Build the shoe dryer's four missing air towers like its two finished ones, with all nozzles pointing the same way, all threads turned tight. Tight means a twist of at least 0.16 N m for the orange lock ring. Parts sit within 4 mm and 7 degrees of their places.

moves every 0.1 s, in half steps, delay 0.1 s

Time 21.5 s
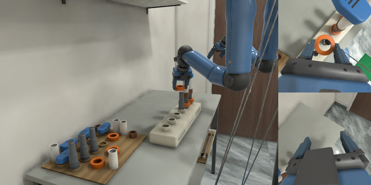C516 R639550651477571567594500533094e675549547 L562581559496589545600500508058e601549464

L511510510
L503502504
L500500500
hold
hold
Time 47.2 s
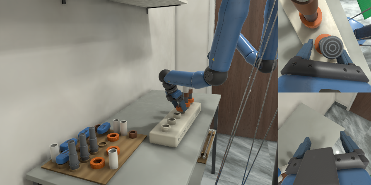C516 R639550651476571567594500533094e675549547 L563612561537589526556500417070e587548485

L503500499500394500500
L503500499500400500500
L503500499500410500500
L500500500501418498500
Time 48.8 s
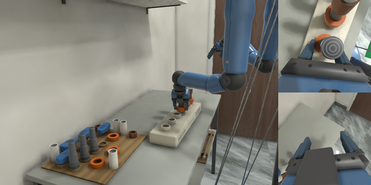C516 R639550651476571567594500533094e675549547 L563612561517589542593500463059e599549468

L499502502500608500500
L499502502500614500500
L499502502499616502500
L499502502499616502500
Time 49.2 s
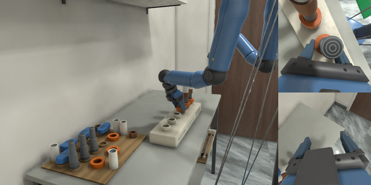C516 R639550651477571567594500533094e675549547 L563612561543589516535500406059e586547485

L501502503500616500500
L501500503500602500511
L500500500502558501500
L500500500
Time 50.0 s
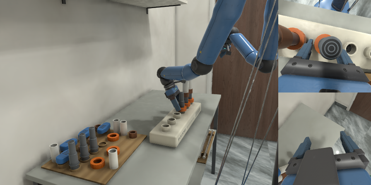C516 R639550651476571567594500533094e675549547 L563612561541589481457501410070e577540506

L500500500500460500500
L498500499500434500500
L500500496500424500500
L502500496500422500500
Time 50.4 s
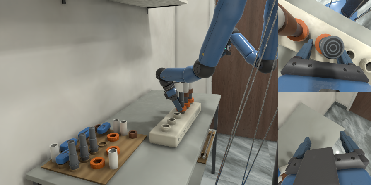C516 R639550651476571566594500533094e675549547 L563612561545589496490500400070e579542500

L502500496500422500500
L501498498500432500485
L500500500500462500500
hold
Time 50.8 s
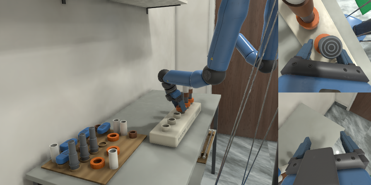C516 R639550651476571567594500533094e675549547 L563612561541589519542500409070e585547487

hold
L500500500
hold
L500500500500510500500
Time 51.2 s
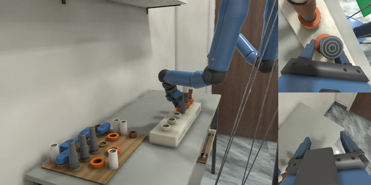C516 R639550651476571567594500533094e675549547 L563612561541589520543500410058e586547486

L500500500500540500500
L499500502500566500500
L501500503498576499500
L501500503500578500500
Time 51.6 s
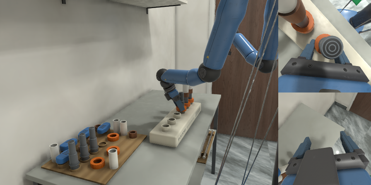C516 R639550651477571567594500533094e675549547 L563612561545589505509500400058e582545492

L502500501500578500500
L502500501500568500512
L500500500500538500500
hold
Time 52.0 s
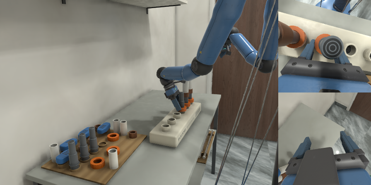C516 R639550651477571567594500533094e675549547 L563613561541589481458500409058e577540505

hold
hold
hold
L500500500500486500500
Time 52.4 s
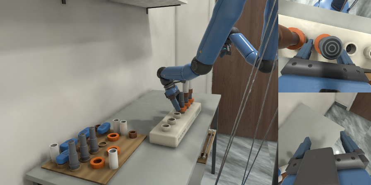C516 R639550651476571567594500533094e675549547 L563613561541589480456500410070e577539506

L500500500500450500500
L501500498500416500500
L500500496500402500500
L500498496502400501500
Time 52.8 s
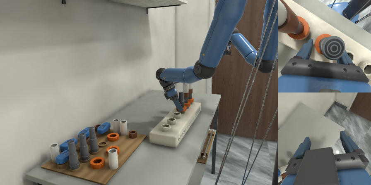C516 R639550651476571566594500533094e675549547 L563613561545589499499500400070e579543499

L502498496502400501500
L504500497501400498500
L503500499501400498500
L502500501500400500500
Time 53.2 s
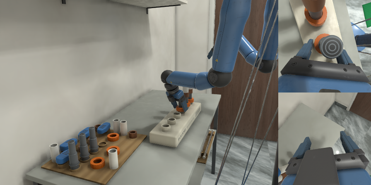C516 R639550651476571567594500533094e675549547 L563612561533589532569500427070e590548481

L503500499498404499500
L501500498500414500483
L501500498502448501500
hold
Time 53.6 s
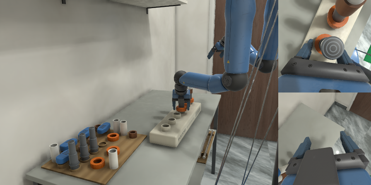C516 R639550651476571567594500533094e675549547 L564612560506589545599500485070e600549467

hold
hold
hold
L500500500498508499500
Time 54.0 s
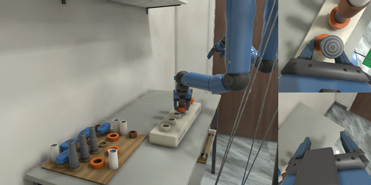C516 R639550651476571567594500533094e675549547 L564612560505589546599500488059e601549465

L499502502498544499493
L497502501500578500504
L499502502500596500500
L499502502498598499500
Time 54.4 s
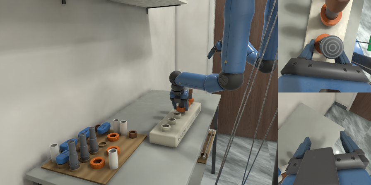C516 R639550651476571567594500533094e675549547 L563612560522589540587501451059e597549471

L499500502500566500500
L498498499500526500500
L500498500500506500504
hold
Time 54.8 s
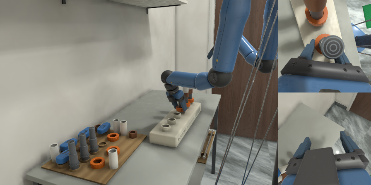C516 R639550651477571567594500533094e675549547 L563613561536589529563500422058e590549480

hold
hold
hold
hold
L500500500500526500500
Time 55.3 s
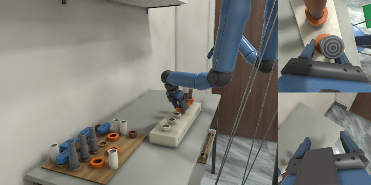C516 R639550651476571567594500533094e675549547 L563613561536589529563500422057e590548481

L500500500500546500513
L500498500500538500500
hold
hold
